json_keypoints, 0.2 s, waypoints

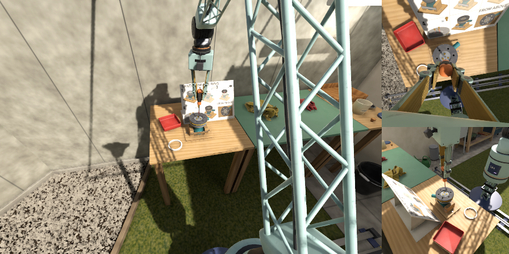R 829 -4 320, 0 0 -100, -32 -95 0, 31. Base. Camera 62 194 778, 73 -14 -67, -19 -98 0
{"arm": {"points": [829.3, -3.5, 439.5, 837.2, 20.5, 319.5, 820.7, -28.0, 319.6]}, "base": [0.0, 0.0, 0.000]}

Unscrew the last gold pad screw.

{"arm": {"points": [828.6, -12.1, 440.0, 848.6, -6.3, 320.0, 807.9, -17.5, 320.1]}, "base": [0.0, -0.5, 0.000]}
